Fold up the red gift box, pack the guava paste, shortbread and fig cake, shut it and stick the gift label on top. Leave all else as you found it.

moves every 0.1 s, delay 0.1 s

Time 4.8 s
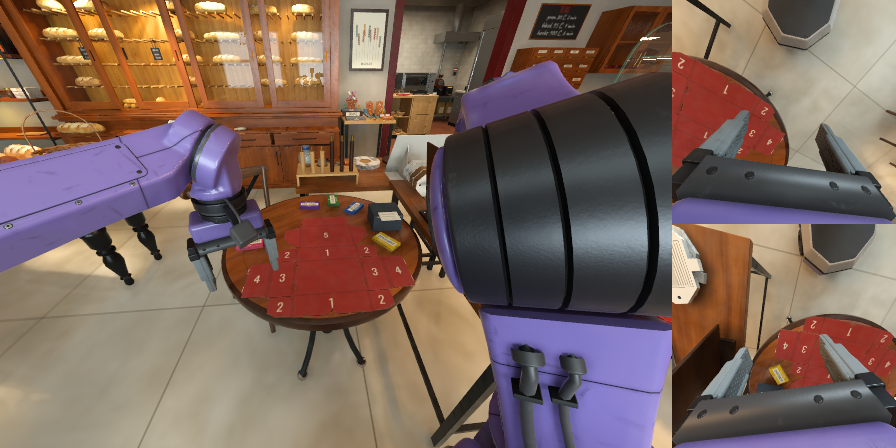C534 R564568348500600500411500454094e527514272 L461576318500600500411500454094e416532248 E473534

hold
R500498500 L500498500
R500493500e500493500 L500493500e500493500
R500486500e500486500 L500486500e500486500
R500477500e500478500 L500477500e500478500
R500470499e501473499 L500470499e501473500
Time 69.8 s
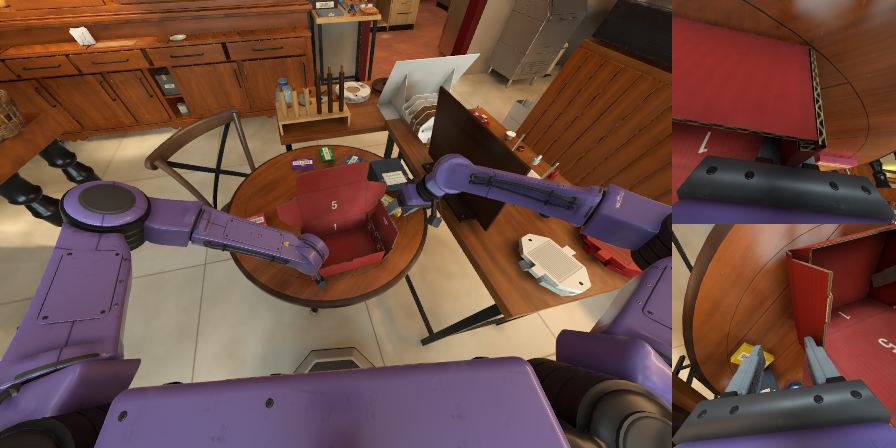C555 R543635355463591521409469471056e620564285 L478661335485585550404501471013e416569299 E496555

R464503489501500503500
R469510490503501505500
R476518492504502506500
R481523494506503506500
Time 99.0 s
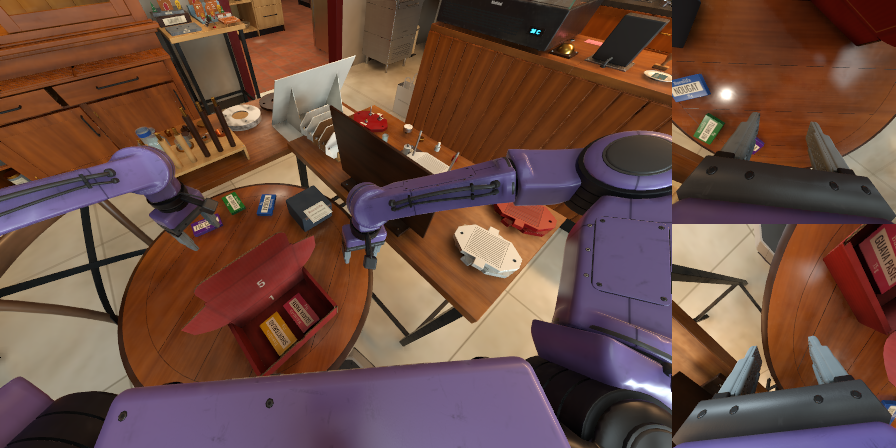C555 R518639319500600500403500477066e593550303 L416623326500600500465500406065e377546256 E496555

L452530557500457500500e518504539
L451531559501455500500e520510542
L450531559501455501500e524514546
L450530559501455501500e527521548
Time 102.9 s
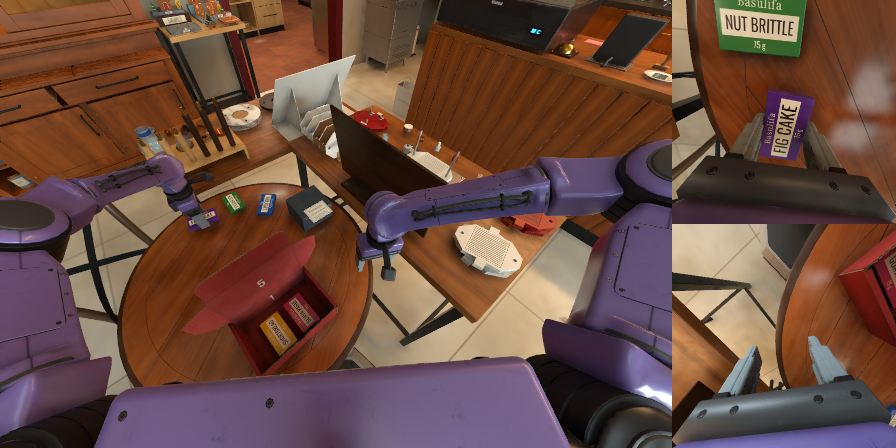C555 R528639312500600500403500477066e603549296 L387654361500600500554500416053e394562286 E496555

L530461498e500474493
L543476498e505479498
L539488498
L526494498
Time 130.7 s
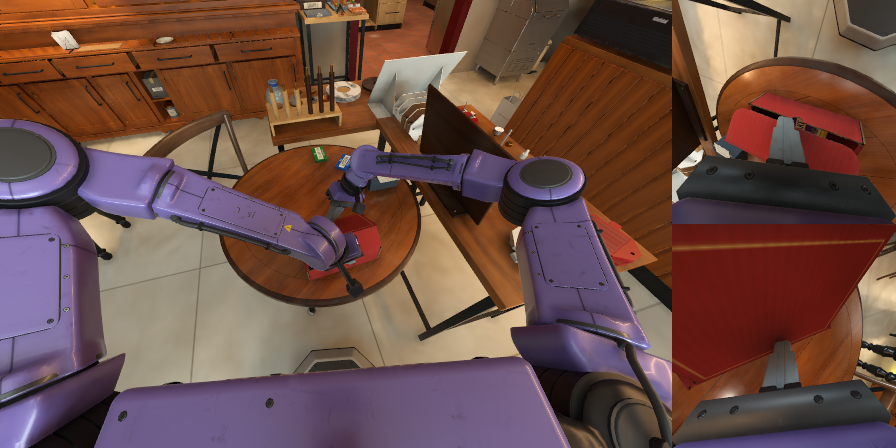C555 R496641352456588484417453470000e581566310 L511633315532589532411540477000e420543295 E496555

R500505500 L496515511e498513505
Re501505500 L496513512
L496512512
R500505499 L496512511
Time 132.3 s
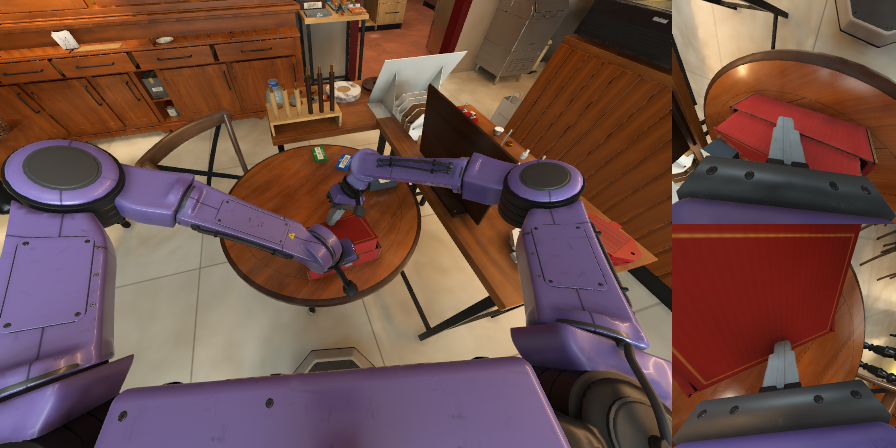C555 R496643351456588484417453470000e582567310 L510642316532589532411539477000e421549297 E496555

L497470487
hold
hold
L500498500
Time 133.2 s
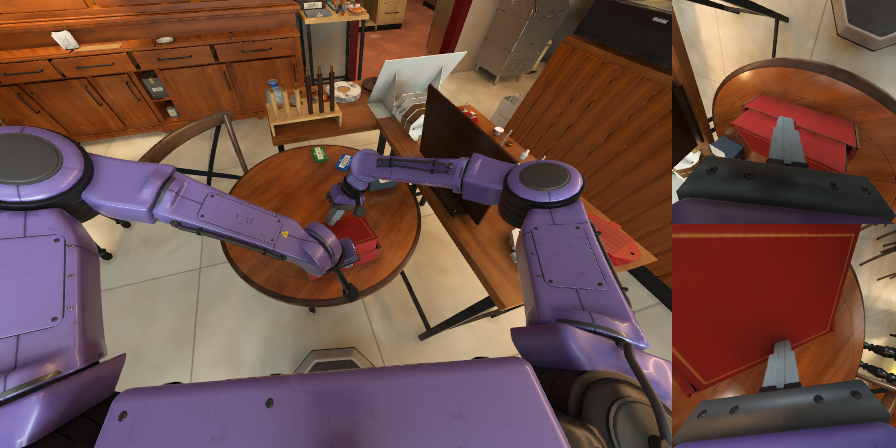C555 R496643351456588484417453470000e582567310 L509634313530591530410538476000e418543294 E496555

L474482520482498509500
L476485521482499509500
R500505500 L481490523485499507500
R503499503 L488501524489500505500
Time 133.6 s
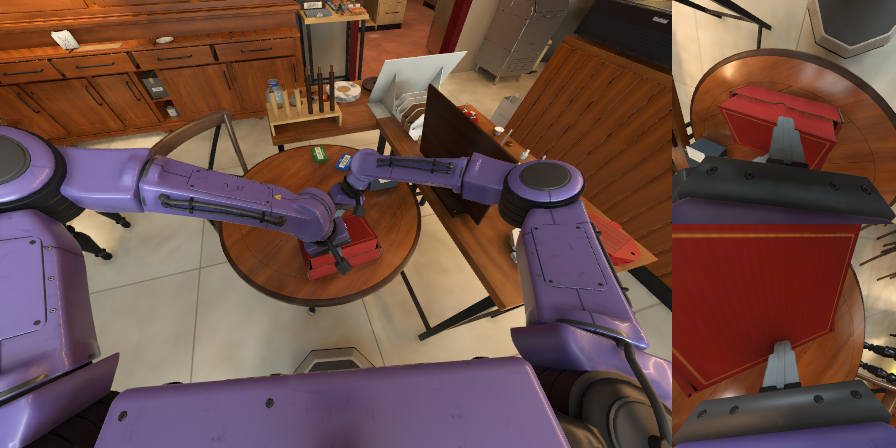C555 R496643351456588484417453470000e582567310 L502629319522596516408526469000e415543293 E496555

R509491506 L494510524
R522480509502501502500 L498516518
R535470510505503506500 L500520509e504513507
R546467498512507514500 L501523501e502512506
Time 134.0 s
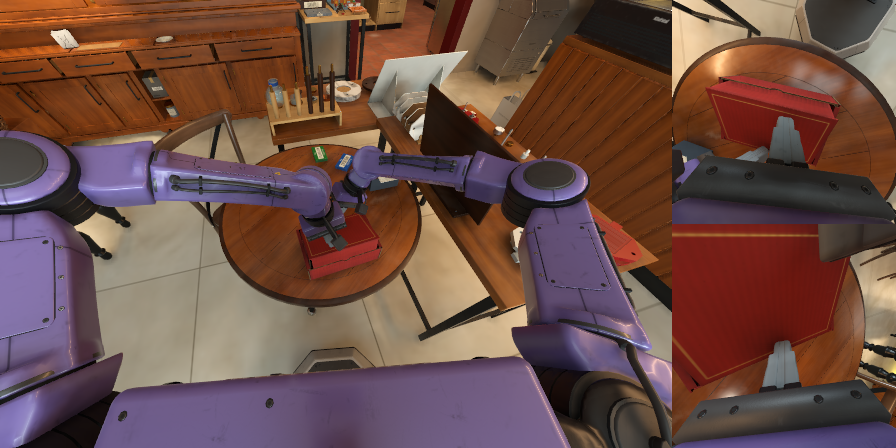C555 R500640352455588485417453470000e587564308 L499631326518598506407519467000e417547294 E496555

R552468485519512523500e594502445 L502526495e503512506
R553471474523516529500e602514426 L503529494e506514507
R549473473524518533500 L503530494
R539479481519521534500 L502527496
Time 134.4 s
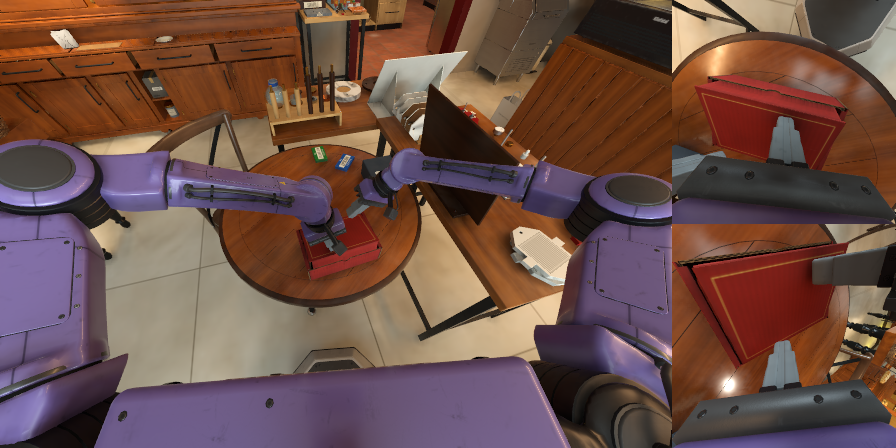C555 R515631349436576507426440470000e616567290 L499640325518598507407519467000e418551297 E496555

R528486494513523535500 L500521498
R519495511506526535500 L500513499
R515502526500529533500
R520508540495534527500
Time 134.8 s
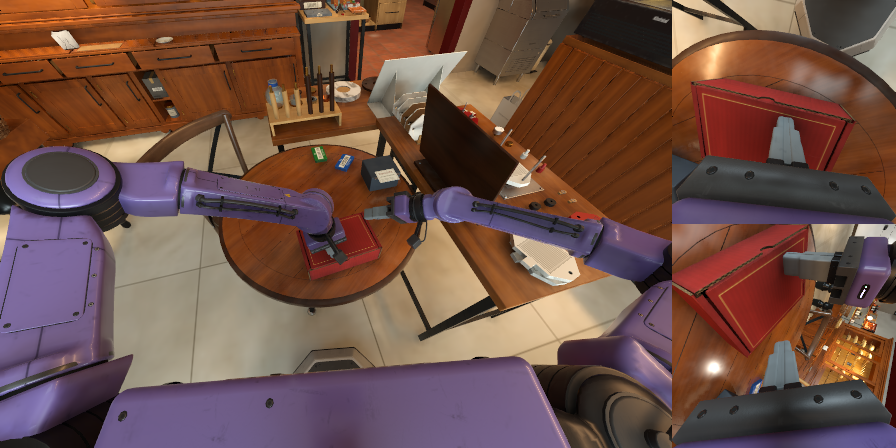C555 R523626346419549531443422474000e627574275 L499645325518598507407519467000e419553298 E496555

R527511549491537521500
R534511555488540515500
R540511558486542511500
R544510559484544508500e491488520
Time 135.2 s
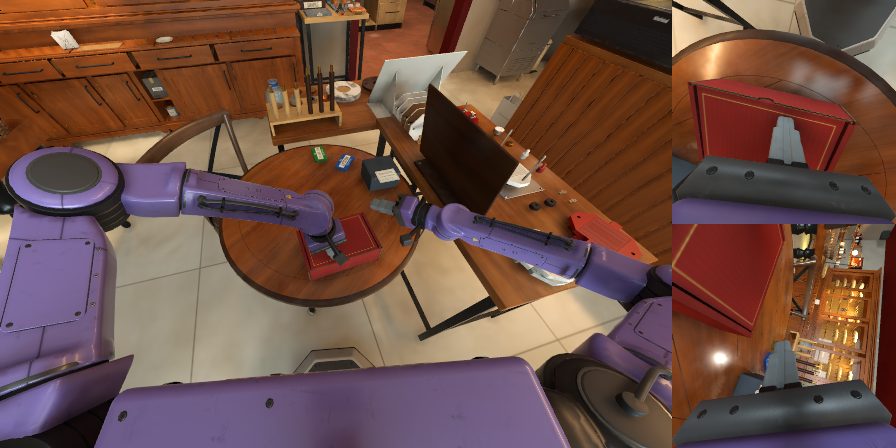C555 R530628359425532558460409498000e627583272 L499646324518598507407519467000e419553298 E496555

R548510560483545506500e487485526
R550511559482545506500
R548511555482542505500
R535508540487531504500
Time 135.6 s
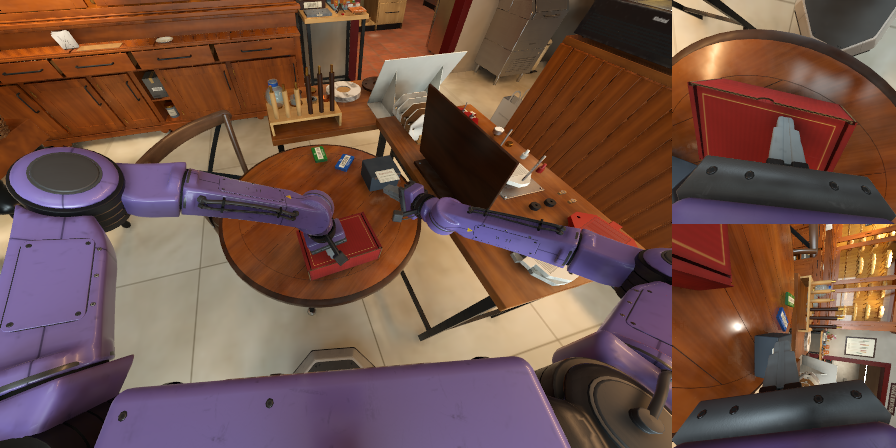C555 R546631380458540582476408532000e623578281 L499646324518598507407519467000e419553298 E496555

R520505523492519502500
hold
hold
hold
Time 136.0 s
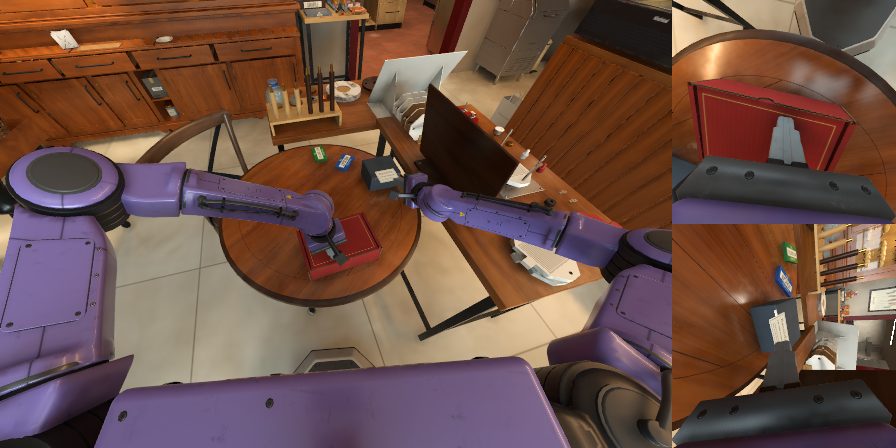C555 R553633387475546585487411545000e620576284 L499646324518598507407519467000e419553297 E496555

hold
R498507506506500503524 L499488501500502500500
R497514511512500506500 L499477503500506499500e490494495
R496521514517500509500 L498471508499517498500e484501495
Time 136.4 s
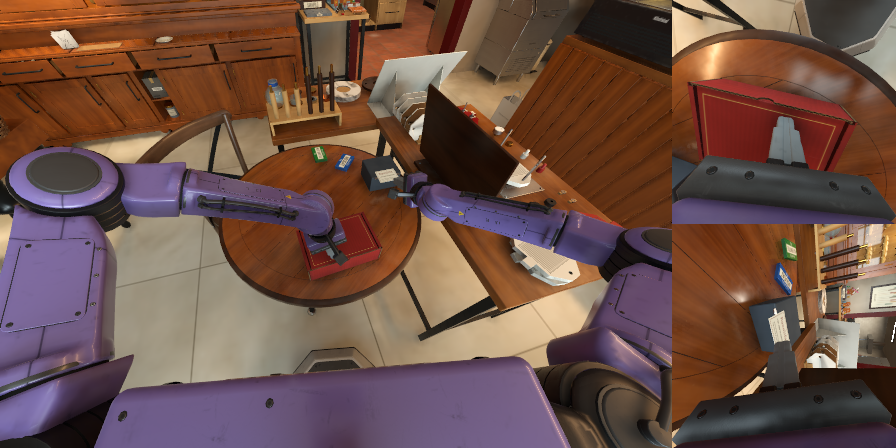C555 R553633388476546586488411544006e620577285 L499646324518598507407519468000e419553297 E496555

R496523515519499510500 L497474514498529497500e484513498
R496524516520499510500 L495480519498540496500e484523500
R496523517519499509500 L493485522497547495500e491528503
R495520520518499508500 L492488523497550494500e498528505
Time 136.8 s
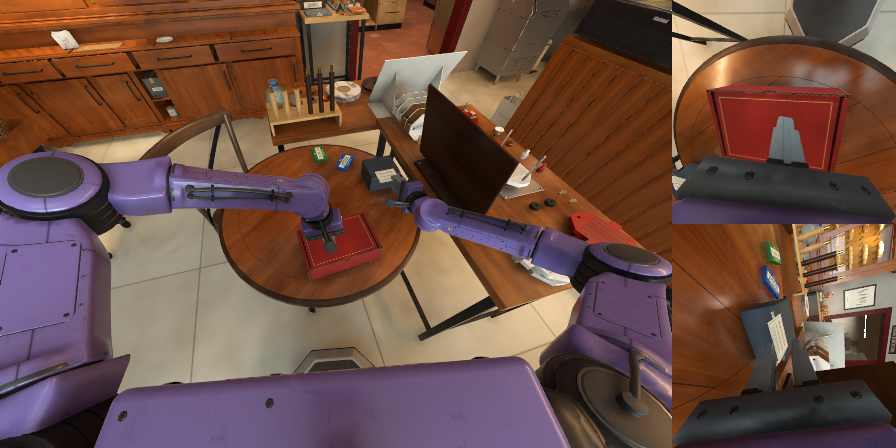C555 R551640394472524593497403524024e616593285 L498637329521598499402521497000e414557297 E496555

R493515522517499507500 L492489524497552494500e504527506
R492510522514499506500 L492489523498552493500e511525508
R492506519510500504500 L492489523498553493500e518522509
R495503513506500502500 L491489524498553493500e525518510
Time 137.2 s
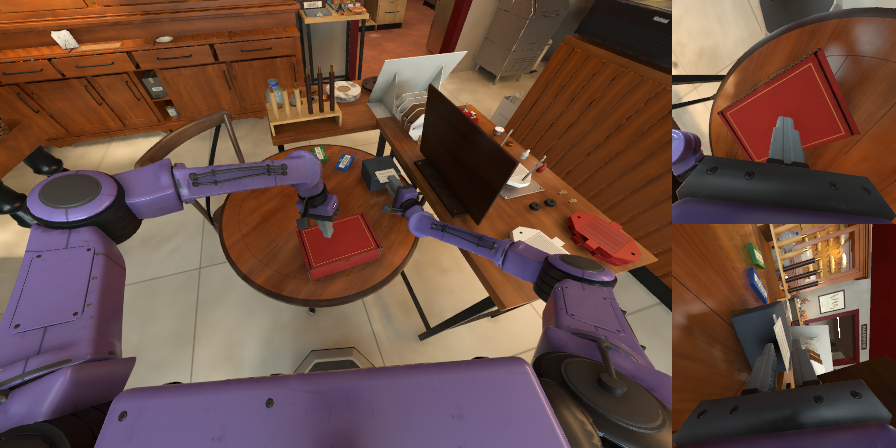C555 R550645400470506595505400507024e608603288 L496633336523596484416528546000e416565299 E496555

R497501507 L491489522498550494500e529514510
L494492516498537496500e524511507
L496495509e515506504
Le506502501
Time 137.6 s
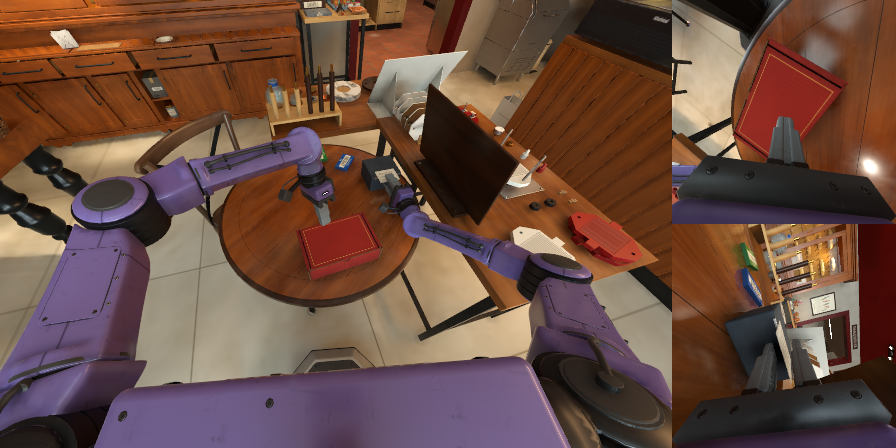C555 R548645403470502595506400504024e606604289 L493630342517594471449534579000e423569301 E496555

hold
hold
hold
R501500500500500500476 L501500500
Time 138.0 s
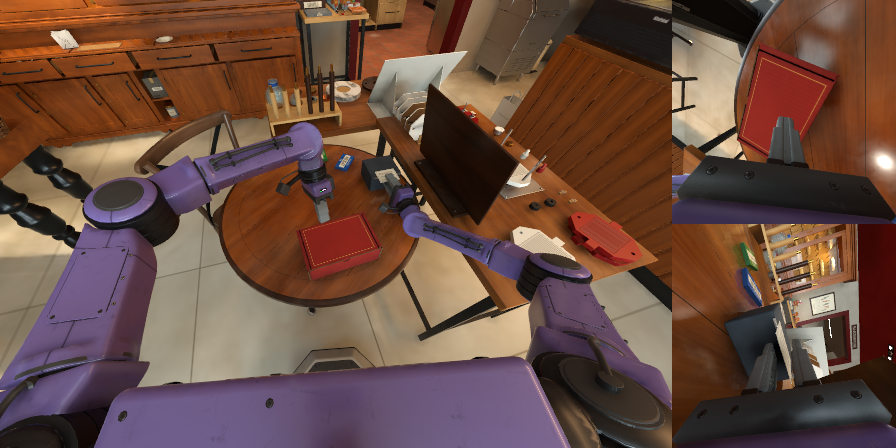C555 R548645403470502595506400504024e606604289 L493630343517594470453534582000e424569301 E496555

R501501499
hold
R501500499
R501498498
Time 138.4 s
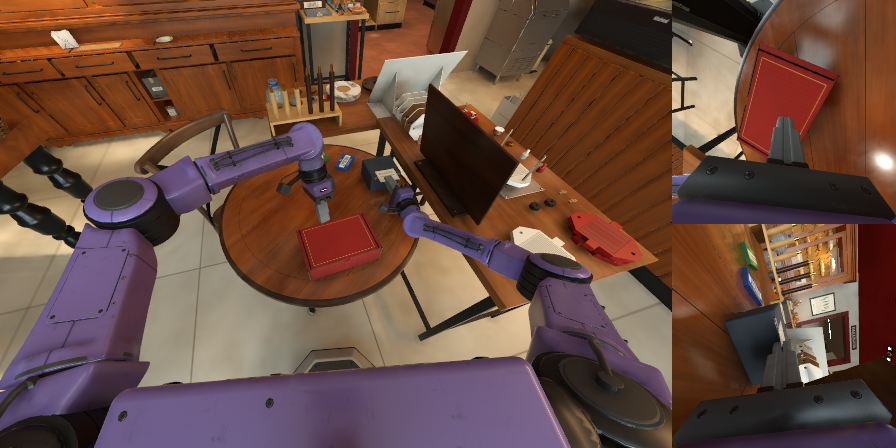C555 R549645403470502595504400503001e606604289 L493630343516594470453534582000e424569301 E496555

R501497498
R501496498
R501496498500500502500
R501496498501500499500
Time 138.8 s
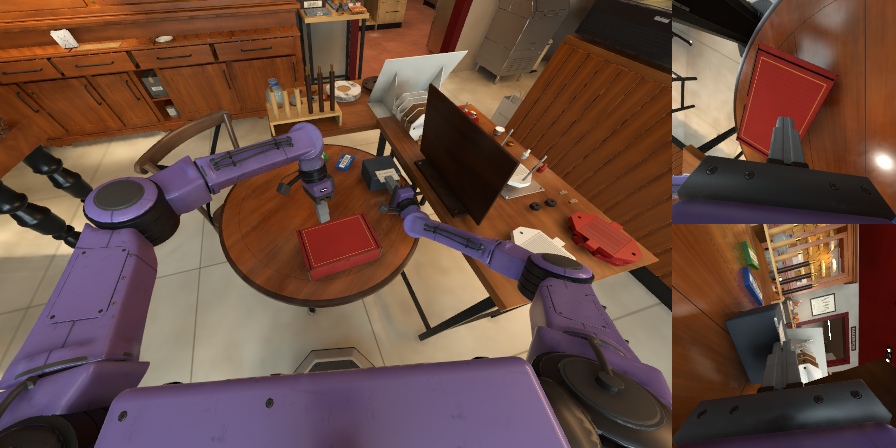C555 R549645402470502595503400504001e607604288 L493630343516594470453534581000e424569301 E496555

R501496498502500496500
hold
hold
hold
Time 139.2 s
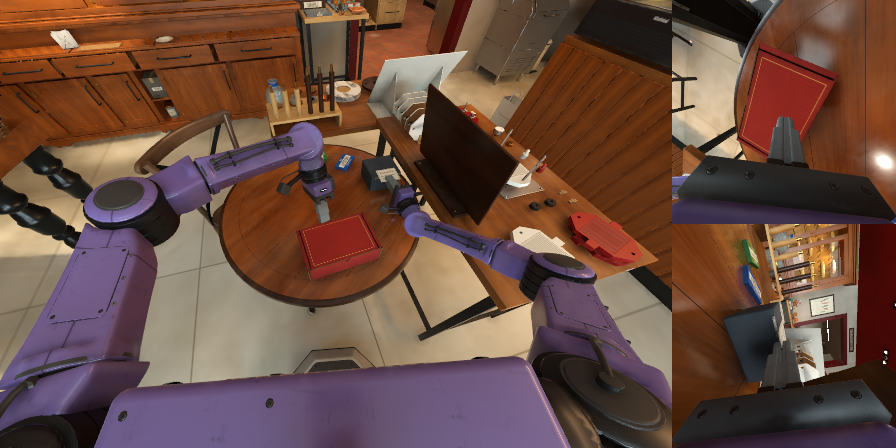C555 R549644403470502595500400502000e607604289 L493630343516594470453534582000e424569302 E496555

hold
hold
hold
R502492496492500497500
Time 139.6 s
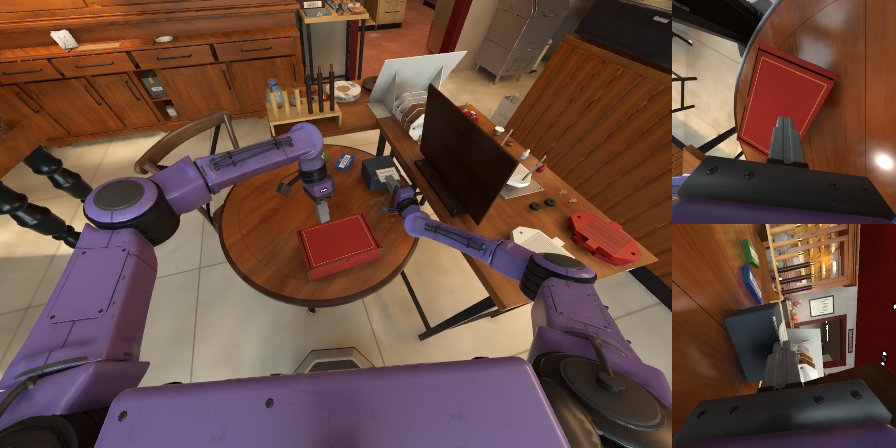C555 R549644402470502595500400502000e607604288 L493630343516594470453534581000e424569301 E496555

R502485493483500494500
R500477487475500492500
R497476481472499491500e522435505
R488480469474498493500
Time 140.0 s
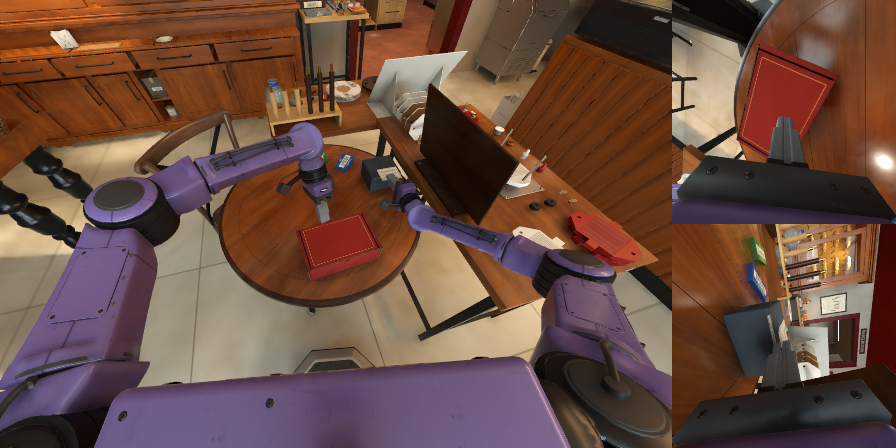C555 R549640400471519594494402518000e613592289 L493630343516594470453534581000e424569301 E496555

R478488456480499494500
R467496444487499496500
R458500436
R453502432
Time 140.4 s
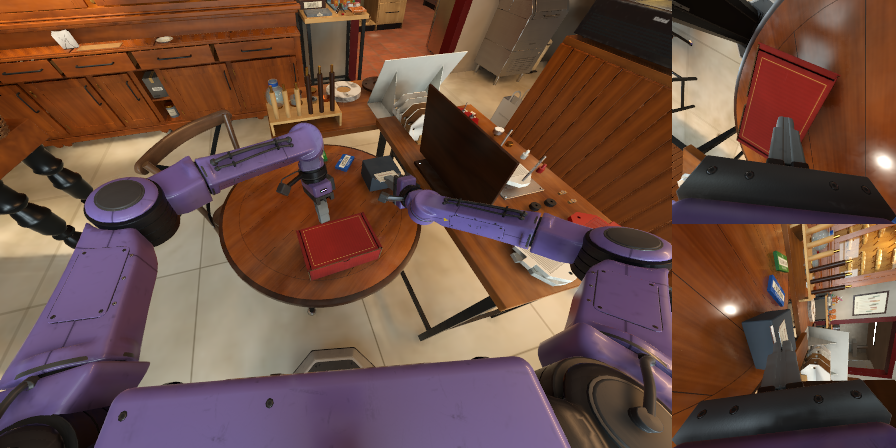C555 R544636390472538588488407536000e616581289 L493630343516594470453534581000e424569301 E496555

R449502431499499500500
R447502430
R447502430e486511513
R447502429e479514518
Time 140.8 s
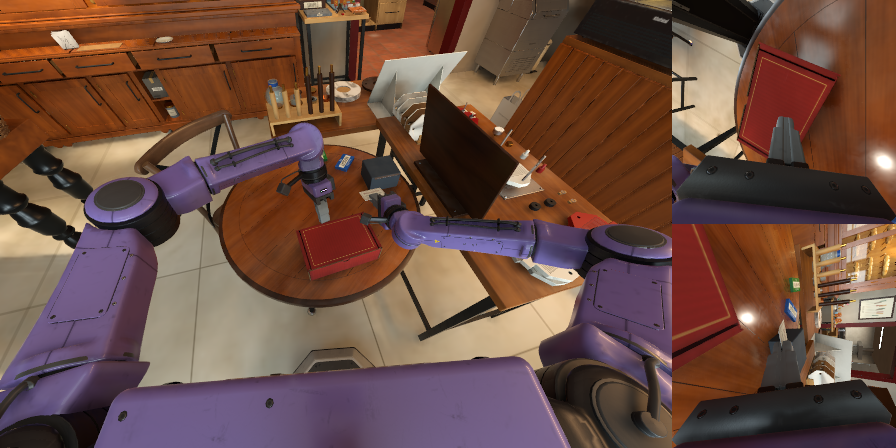C555 R527636366471541587487409538000e614582291 L493630343516594470453534581000e424569301 E496555

R448502429e472517522
R448502429500499500500e465518525
R448502431e457519528
R459501445
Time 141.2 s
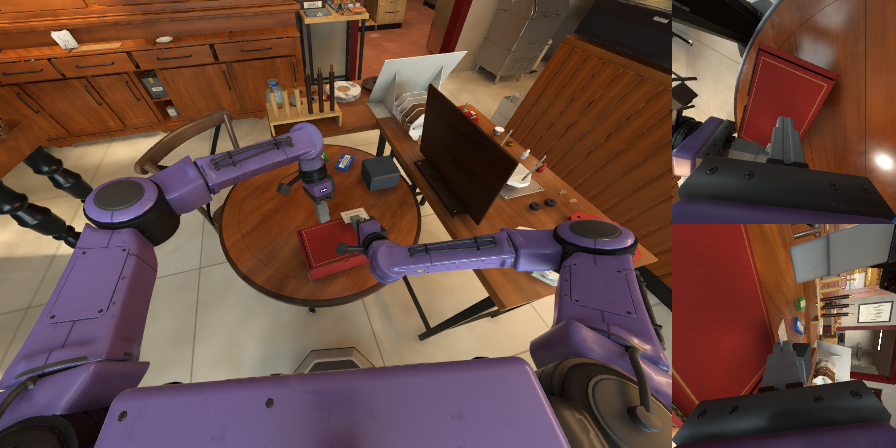C555 R511637345471540587486409538000e605587298 L493630343516594470453534582000e424569301 E496555

R474501465
hold
hold
hold
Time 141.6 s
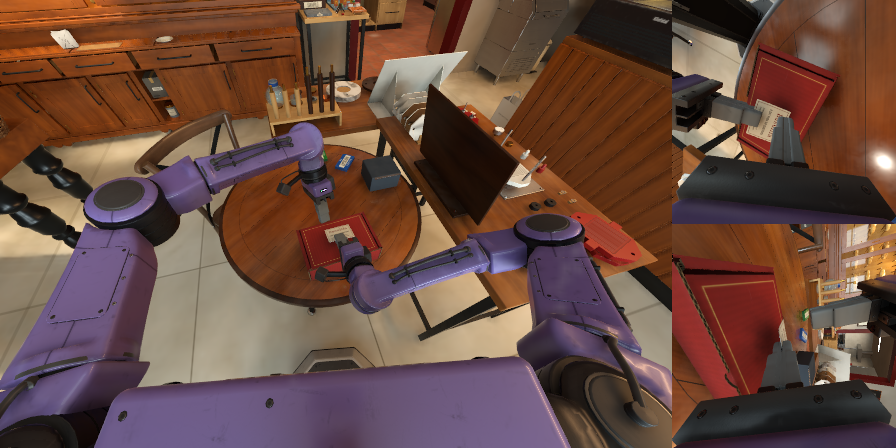C555 R503637334470540586486409538000e598589301 L493630343516594470453534582000e424569301 E496555

hold
R500505500 L507509498
R500511501500499500500 L514519496
R500515502 L521527494
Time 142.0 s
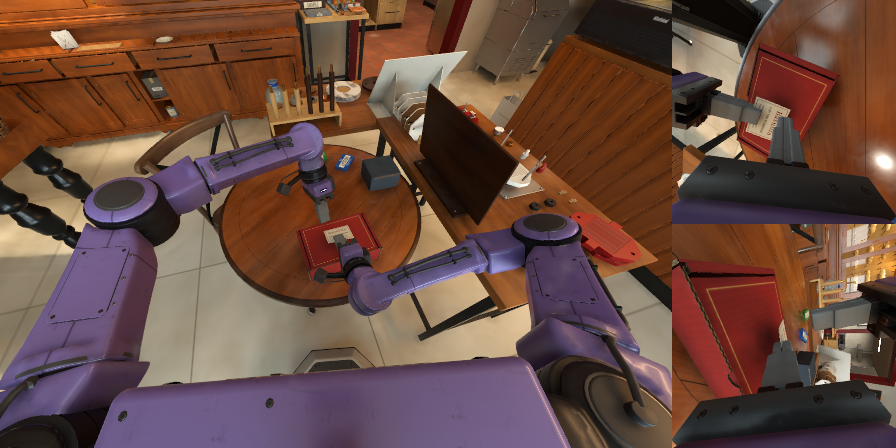C555 R503638333470540586486409538000e598590301 L494631343516594470453534582000e425570302 E496555

R500516502 L523530494
R500512501 L521530493
R500508500 L516528493e511516501
R500504500 L511524494e507515500
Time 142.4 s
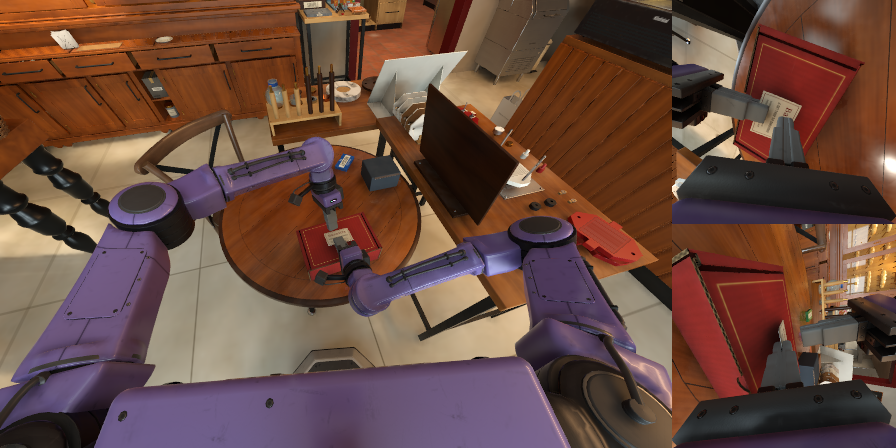C555 R503642334469540586486409538000e597592301 L501640341516594470453534581000e430574302 E496555

L506519497
hold
hold
L500504500
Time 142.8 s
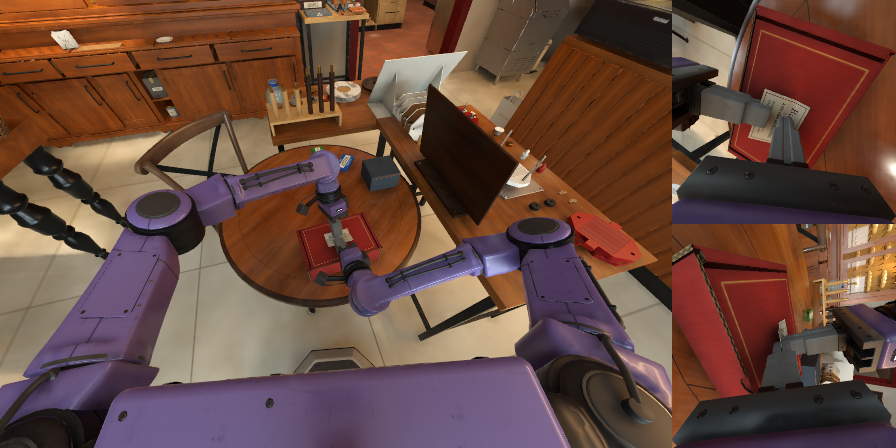C555 R503643334470540586486409538000e597592301 L503645340516594470453534581000e431577303 E496555

hold
hold
R499499499500499500512
hold
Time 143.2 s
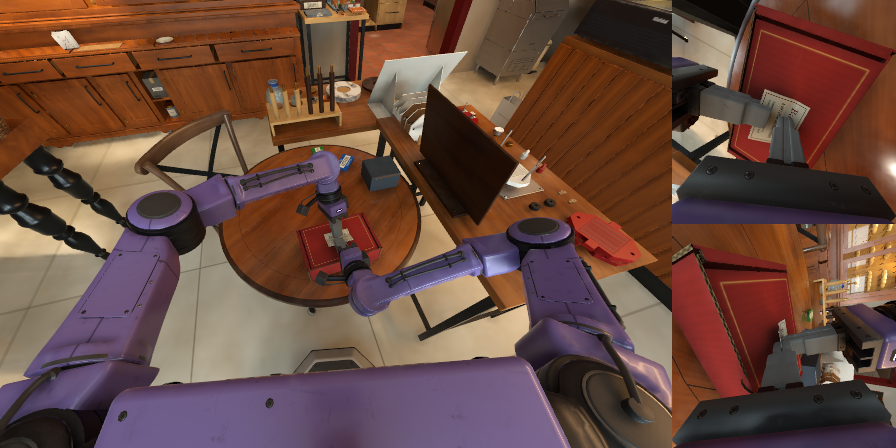C555 R503643334470540586486409538000e597592301 L503646340516594470453534582000e431577303 E496555

R501499497
R505496489501500500500
R512492481503501501500
R527490488505502502500e523498486
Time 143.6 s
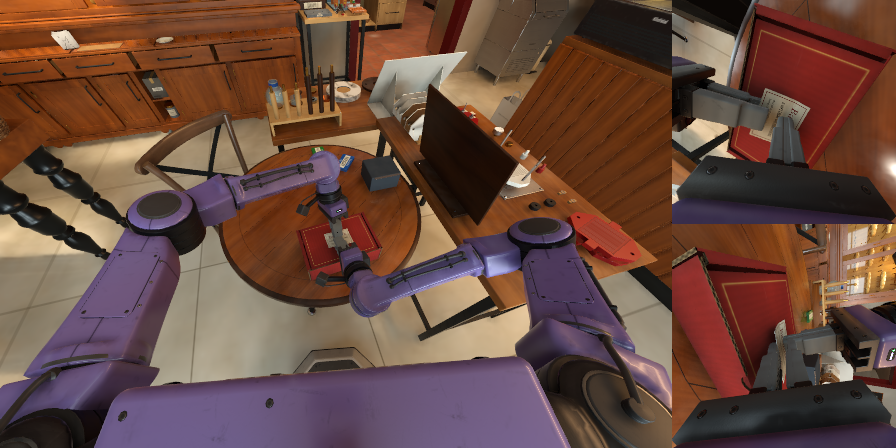C555 R504642332469540586486408537012e598592301 L503646340516594470453534582000e431577303 E496555

R543491502506504502500e538492477 L500502500501498500500
R557492518506505502500e550486466 L501495500503487502500
R563491528505505502500e554479459 L502489500506473505500
R563488535502502501500e554473452 L502487499507462508500
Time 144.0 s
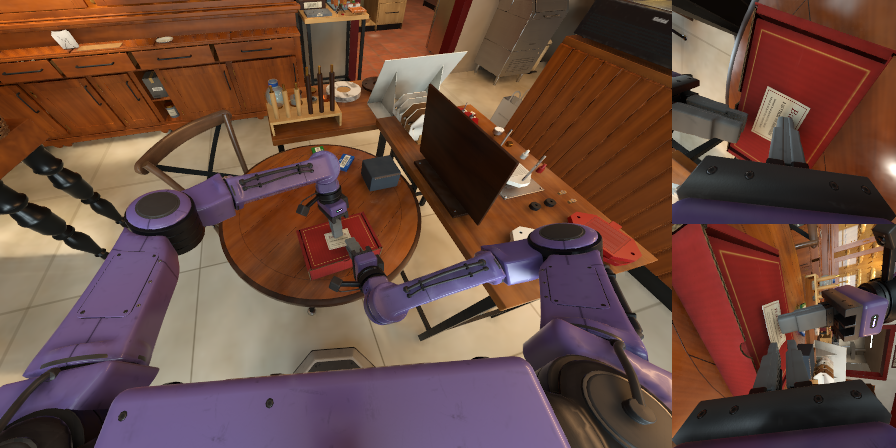C555 R516639333471534590489406532012e611588292 L503645340517595473448532579000e429575302 E496555

R560484539499499500500 L501488497507456510500
R558481541497497499500 L501494495506454512500
R553479541495496499500 L501497494505454513500e503470498
R539484531496496499500 L501500493505454513500
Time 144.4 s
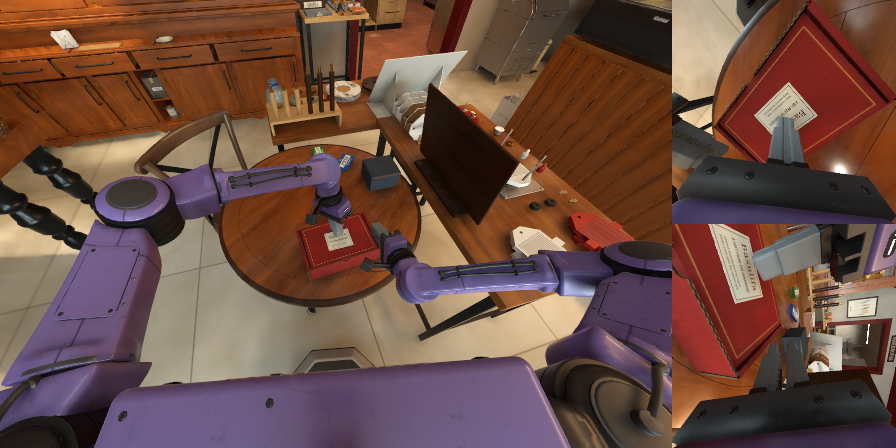C555 R533635343471534590489406532012e623581280 L503642339516598486419521554000e427568302 E496555

L501500493504454513500
L500501493504455512500e519472498
L499502493504457511500e521474497
L500506493503462508500e518483498
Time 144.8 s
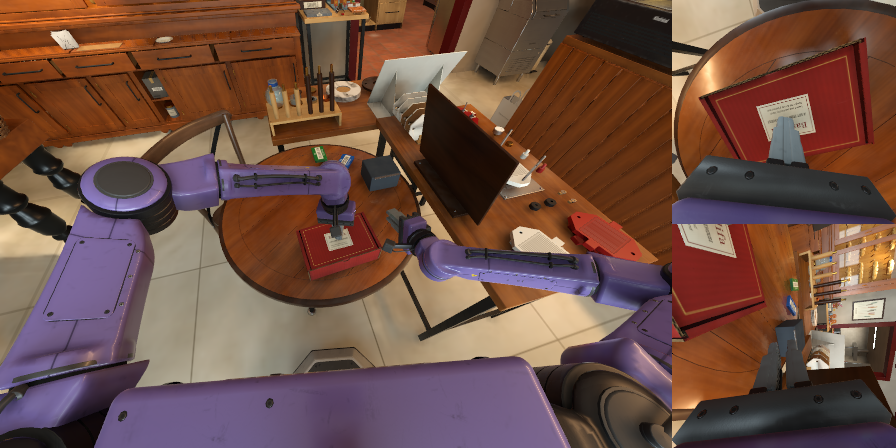C555 R542632351469537587487407535012e629576271 L504642337507600496401507510000e431559301 E496555

L500510494502467505500
L500513496501476502500
R500500500 L500514497500485501500
L500510499500492500500
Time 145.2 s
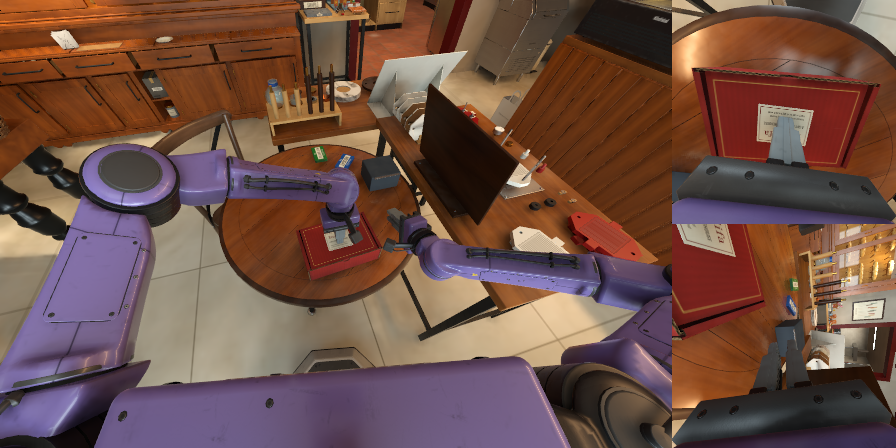C555 R542632351469537587487407535012e629576271 L504644335500600500404500473000e435554301 E496555

hold
hold
hold
hold
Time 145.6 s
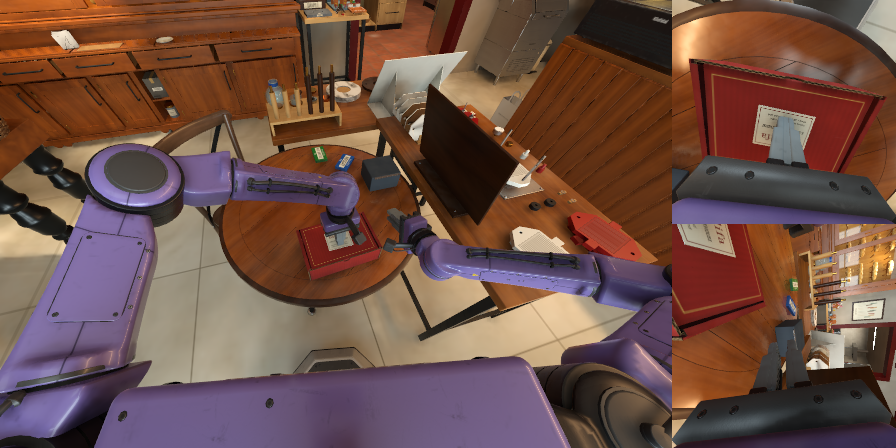C555 R542632351469537587487407535012e629576271 L504646335500600501406500466000e437554301 E496555

hold
hold
hold
R500501501
hold
hold
hold
L500500500500500500500
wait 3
R500499500500500500540 L500500500500500500540
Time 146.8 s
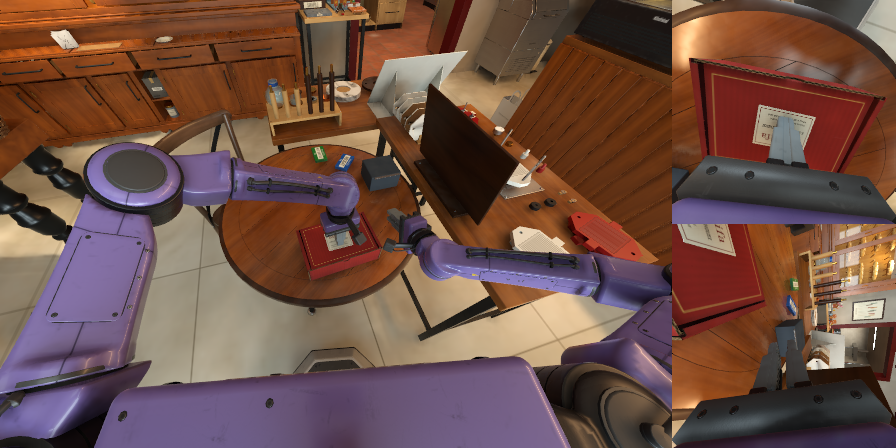C555 R542632351469537587487407535012e629576271 L504646335500600501406500466000e437554301 E496555

R500499500500500500540 L500500500500500500540
R500500500500500500540 L500500500500500500537
R500500500500500500512
hold
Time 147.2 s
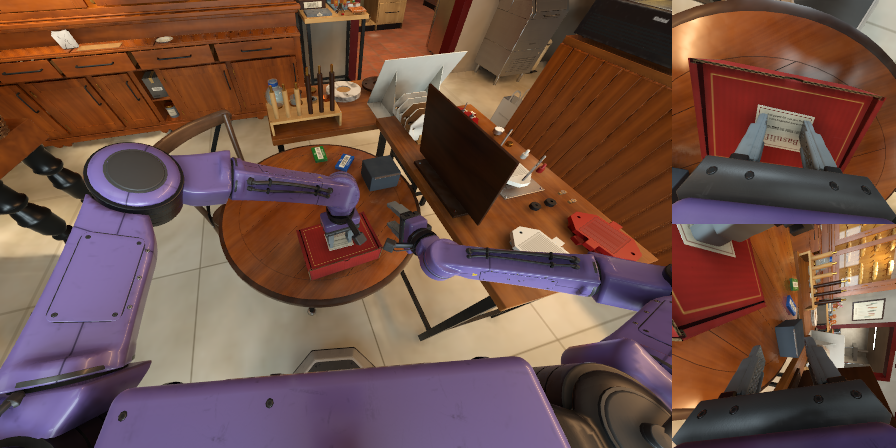C555 R542632351469537587487407535060e629576271 L504646335500600501406500466046e437554301 E496555

L500498500
R500500500 L500495500499501500500
L499493503
L497493507
L496497512
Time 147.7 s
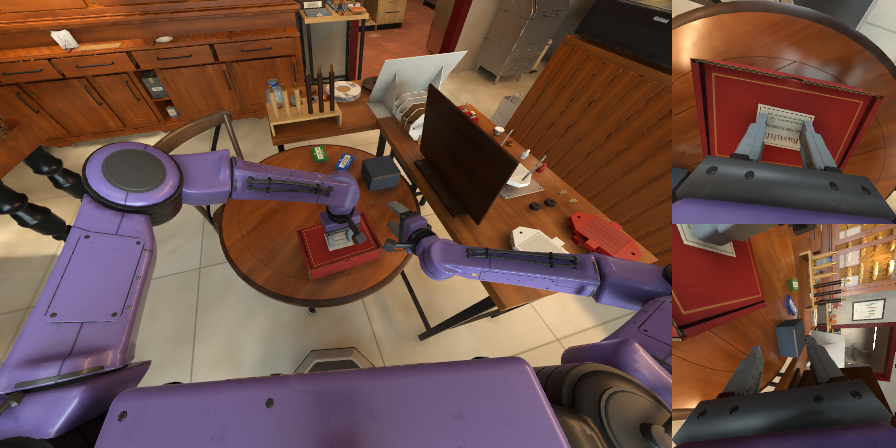C555 R542632351469537587487407535060e629576271 L504645335500600500406500466046e436553301 E496555

L495501514
L496506511
L497509507
L499508503
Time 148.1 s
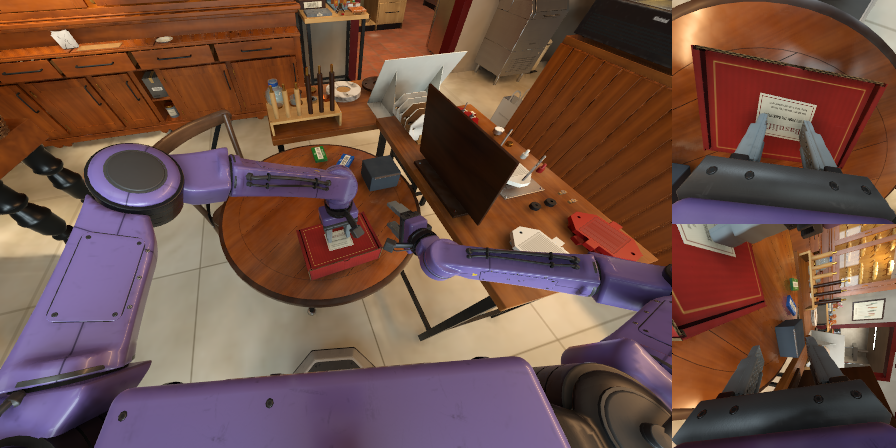C555 R542632351469537587487407535060e629576271 L502645339500600500406500467046e437555301 E496555

hold
L500504500
hold
hold
